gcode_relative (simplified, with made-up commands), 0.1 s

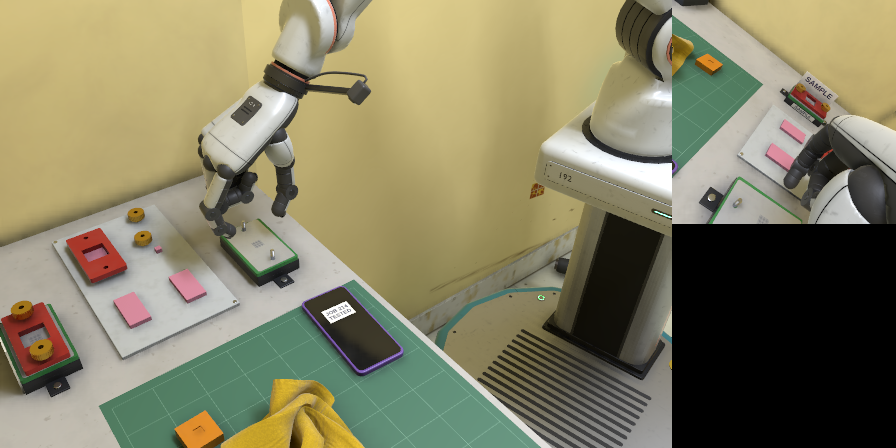R 585 -343 870, 0 0 -100, 98 -21 0, 39, tips 21 25 168, 21 108 169, 9 62 105, -14 57 94, -30 55 84. Camera 1086 258 1449, -60 -53 -60, -66 75 0

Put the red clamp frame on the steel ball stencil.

G91 G1 X0.0 Y0.0 Z0.0 A0.0 B0.0 C0.0 S63.4
M100 (thumb) -1.4 -12.4 3.3
M100 (index) 0.4 12.7 3.0
